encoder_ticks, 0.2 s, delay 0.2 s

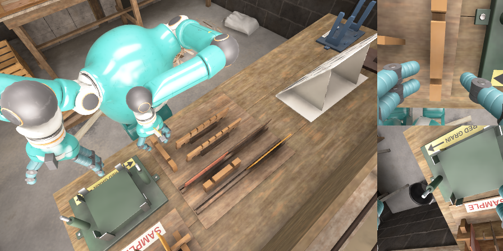R joints 34 138 12 103 -51 107 143, 349 -399 288, -11 -25 -96, 46 84 -28, 126, tips 0 -75 146, 12 74 147, -12 74 147. L joints 133 18 -77 94 -73 86 7, 331 -153 97, -1 -1 -100, -14 -99 1, 45, tips 0 32 146, 12 -31 146, -12 -31 146. Torso joints 391. Base. Camera 714 -305 742, -44 36 -82, 71 70 -7
2431,3617,2183,3222,1467,3270,3680,126,0,-75,146,12,74,147,-12,74,147,3567,2255,1177,3123,1212,3025,2126,45,0,32,146,12,-31,146,-12,-31,146,391,0,0,2048

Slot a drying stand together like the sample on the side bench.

2431,3617,2183,3221,1467,3269,3680,126,0,-75,146,12,74,147,-12,74,147,3556,2252,1163,3132,1197,3016,2137,40,0,28,146,12,-27,146,-12,-27,146,391,0,0,2048
